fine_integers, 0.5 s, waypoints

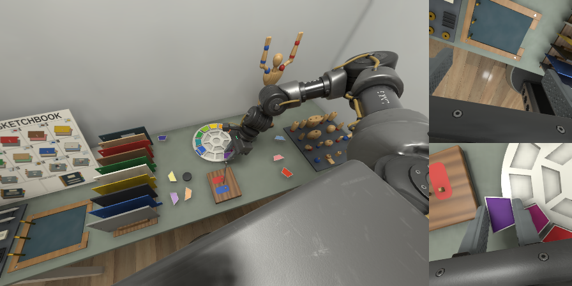R 428 -241 65, 9 43 -90, 98 -20 0, 29. L 456 440 310, 0 0 -100, 0 -100 0, 110. Base. Head -25 53. Camera 118 -31 638, 54 -25 -80, -42 -91 0
42778,-24068,6540,-21739,-17774,-5031,2900,45617,43973,30955,-31407,-1,-3,11000,0,0,0,-4343,9267

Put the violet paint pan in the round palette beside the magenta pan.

46535,-22045,4967,-22340,-17154,-5169,2511,45590,43967,30967,-31413,-1,-3,11000,5,0,-1,-4333,9268
